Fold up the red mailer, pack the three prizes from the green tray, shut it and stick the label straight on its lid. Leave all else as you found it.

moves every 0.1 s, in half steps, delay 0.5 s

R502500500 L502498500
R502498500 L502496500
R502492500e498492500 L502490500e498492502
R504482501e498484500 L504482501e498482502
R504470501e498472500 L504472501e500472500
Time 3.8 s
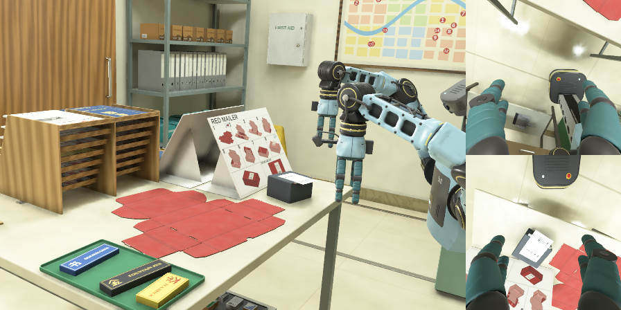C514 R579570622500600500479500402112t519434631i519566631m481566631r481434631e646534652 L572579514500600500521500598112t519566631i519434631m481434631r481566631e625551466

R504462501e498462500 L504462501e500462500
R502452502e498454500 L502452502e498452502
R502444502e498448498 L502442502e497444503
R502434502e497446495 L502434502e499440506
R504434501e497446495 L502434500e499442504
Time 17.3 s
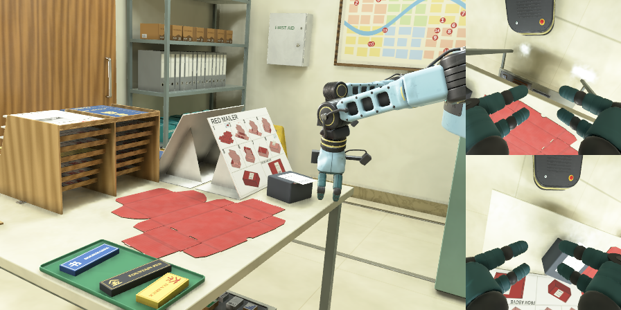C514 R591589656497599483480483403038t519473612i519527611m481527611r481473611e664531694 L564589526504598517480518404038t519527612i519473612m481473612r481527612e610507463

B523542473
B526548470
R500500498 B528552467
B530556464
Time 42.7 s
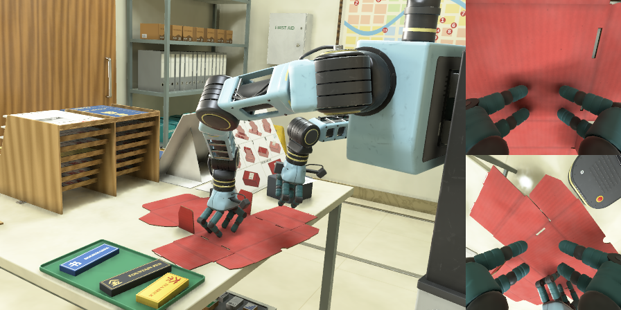C514 R544608558484597519518522404039t519472612i519527612m481527612r481472612e618545587 L498628550500600500431500428039t519528612i519473612m481472612r481528612e496528487

R502570472510476500500
R491572484
R482566496
R475548511
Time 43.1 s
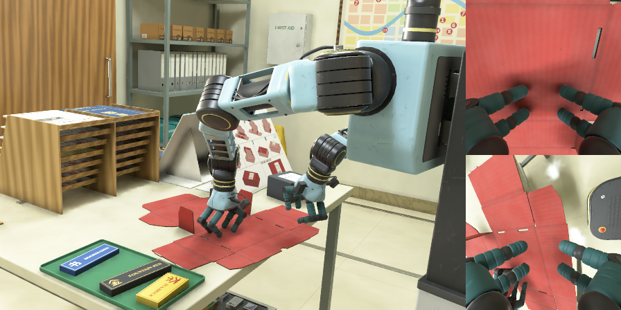C514 R551613548474592528555538426039t519472612i519527612m481527612r481472612e618547586 L498628550500600500431500428039t519528612i519473612m481472612r481528612e496528488

R468530521 Lr500502501
R469506526
R472486524
R479466520
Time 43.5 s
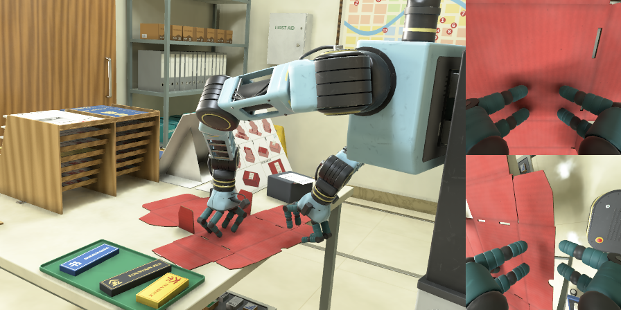C514 R551624544469590530565543437039t519472612i519527612m481527612r481472612e616551583 L498628550500600500431500428039t519528612i519473612m481472612r481528612e496528488

R484452515
R482444516i500499499m500499499
R477444521
R469448528
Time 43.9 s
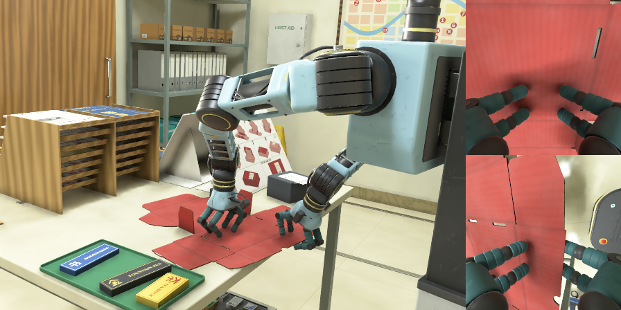C514 R546628547470591530565543437039t519472612i519528612m481528612r481472612e613552582 L498628550500600500431500428039t519528612i519473612m481472612r481528612e496528488

R464454533
R458462540
R455472543i500498498m500498498
R453484545
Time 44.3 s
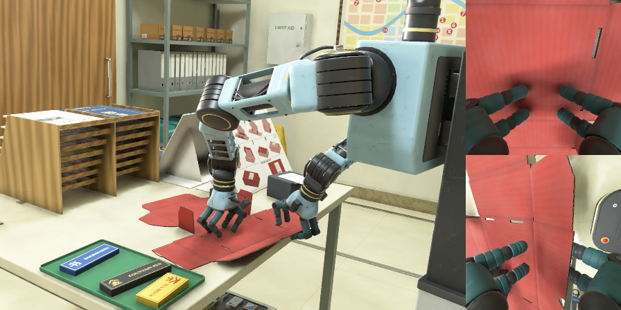C514 R544621549469590530565543437040t519472612i519528613m481529613r481472612e613550583 L498628550500600500431500428039t519528612i519472612m481472612r481528612e496528488

R453496545
R453508545i500498498m500497498
R455520543500500500500e478494497
R460530540m500497498
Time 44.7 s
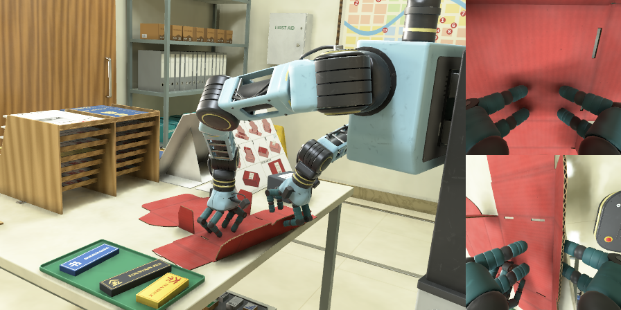C514 R539615555469590529565543437040t519472612i519528613m481529613r481472612e612546585 L498628550500600500431500428039t519528612i519472612m481472612r481528612e496528488

R465536535i500500501
R476528523i500501501
R484516515
R501496496i500503502m500501501 Lt500505502
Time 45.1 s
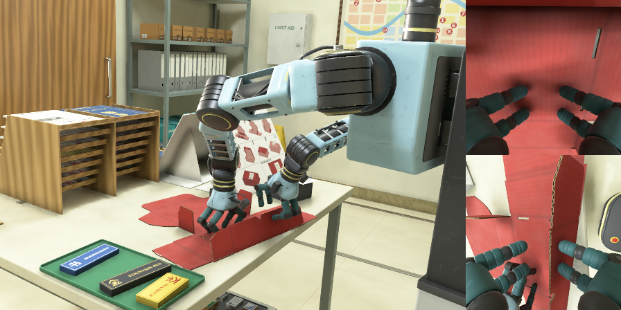C514 R530615562470591529565542437038t519472612i519526611m481528612r481472612e609544586 L498628550500600500431500428039t519528612i519472612m481472612r481528612e496528488

R517478479502502500500i500504503m500502502 Lm500496501r500501500
R528472457500502498500i500504503m500502502
R535476438498502498500m500502502 Li500493503
R528494424497502495500i500501500m500502502 Lt500504502
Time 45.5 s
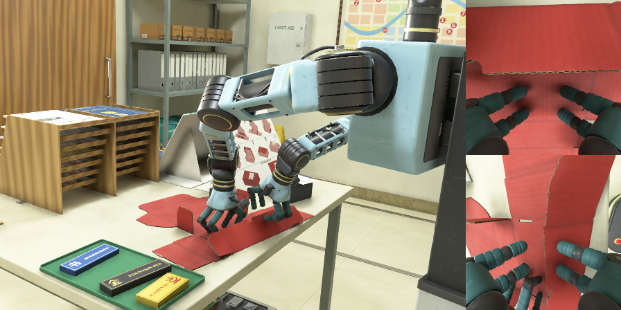C514 R528618565470591528566541437036t519472612i519525610m481525609r481472612e607544585 L498627550500600500431500428040t519528612i519472612m481472612r481528612e496529488

R514512419495502495500i500499500m500502502 Lm500497501r500501500
R500530418494500492500
R493538424492500490500 Li500494503
R494530447494500492500
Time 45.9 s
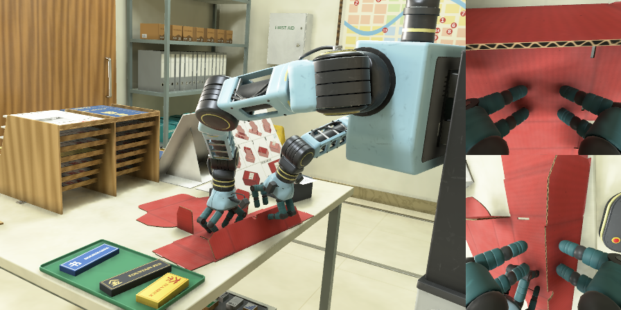C514 R531614560470591528566541437039t519472612i519528612m481526611r481472612e608543586 L498628550500600500431500428040t519528612i519472612m481472612r481528612e496528487

R497518470m500499499
Lt500504501
hold
Lt500503501i500494502m500497500
